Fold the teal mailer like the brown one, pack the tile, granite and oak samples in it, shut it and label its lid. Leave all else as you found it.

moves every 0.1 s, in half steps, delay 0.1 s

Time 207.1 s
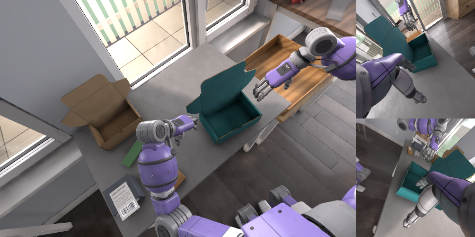C563 R575661354502600501403502474096t515487623i521605624m504606625r487607621e656639329 L481669314500600500431499427080t515498625i521403627m504402625r488403622e474654236

R586488532498534502500 L451500496500460500500
R590492532500534502500 L453498493500460500500
R588492528500534502500 L455500495500460502500
R590492526498534502500 L455500493500460502500
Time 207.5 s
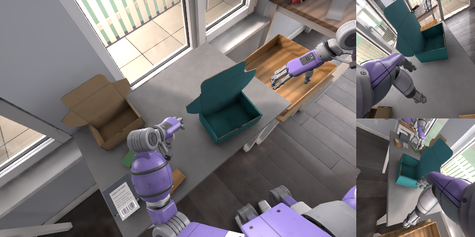C563 R591659360501600501400501496096t515487623i521605624m504606625r487607621e669634323 L472669313500600499452499413082t515502625i520405627m504404625r488403622e473654232

R581494525498532500500 L455500493500462500500i501496498
R552496518500520500500 L455500495500462500500t500493501m500502500
R521498508 L453500495500460500500t500484501i501500500m500505500
L453502495500460502500t501478500i500504501m500507500
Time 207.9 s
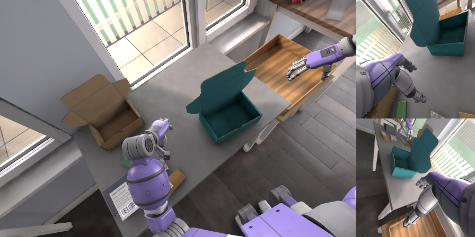C563 R605658364499600500401499514096t515487623i521605624m504606625r487607621e681624314 L462669312500600499478499403078t515498625i521405627m504405625r488403622e473654227

L453500493500460502500t500508499i500495498m500498500
L455500493500462500500
L455498495502462500500
L455498497500460502500i500495498
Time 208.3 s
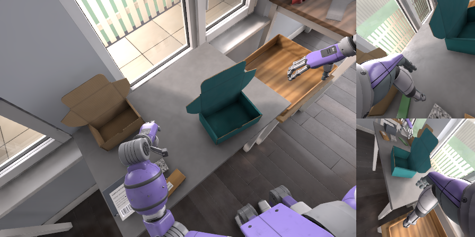C563 R605658364500600500401500514096t515487623i521605624m504606625r487607621e682623314 L451669311500600500509500400081t515501625i521406627m504404625r488403622e473654225

L454498499500460502500i500495498e503504508
L454498499500460500500i500495498
L456498499500462500500t500493501m500502500
L454496499500460502500t500485501i500499500m500504500
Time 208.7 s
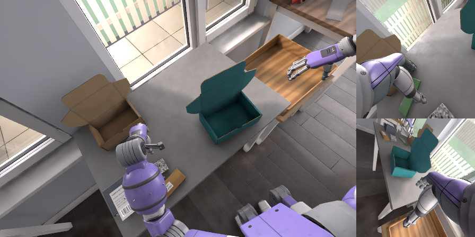C563 R605658364500600500401500514096t515487623i521605624m504606625r487607621e682623314 L443669310500600500534500406083t515502625i521405627m504404625r488403622e473655226

L454498499500460502500t501479501i500504501m500506500
L454498499500462500500t500507499i500493498m500498500
L454496501500460500500i500495498
L456498501500460500500i500495498
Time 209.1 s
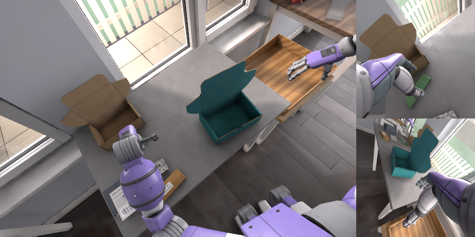C563 R605658364500600500401500514096t515487623i521605624m504606625r487607621e682623314 L433668310500600500559500419073t515493626i521404627m504406625r488403622e473654229

L456498501500460502500
L456504499500460502500
L460512499500464502500
L468530500500472500500t500497500i500493498
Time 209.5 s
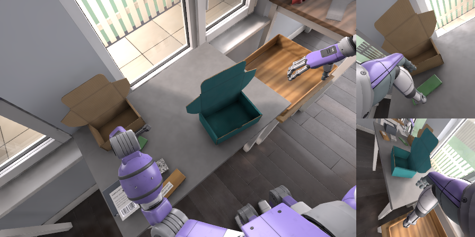C563 R605658364500600500401500514096t515487623i521605624m504606625r487607621e682623314 L424668310500600500579500439083t515502624i520405627m504404625r488403622e473653234

L476542501500482500500t500490501i500497499m500503500
L488532499t500484501i500502500m500505500
L496514500t500504500i501498499m500499500
Li501497498
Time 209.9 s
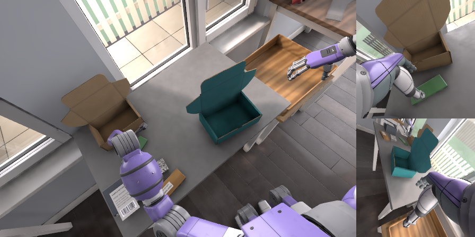C563 R605658364500600500401500514096t515487623i521605624m504606625r487607621e682623314 L420674310500600500586500448068t515491625i520408628m504408625r488403622e474654236

L500500500i501496498
Lt500504499i500497498
Li500496498
Li500496498
Li500496497
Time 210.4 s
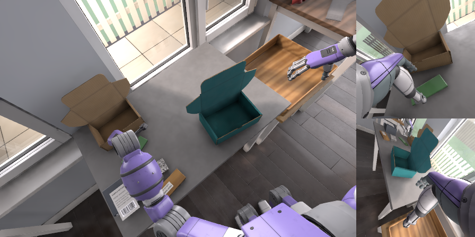C563 R605658364500600500401500514096t515487623i521605624m504606625r487607621e682623314 L420675310500600500586500448081t515503624i521408628m504404625r488403622e474654236

hold
Li500497498
hold
hold
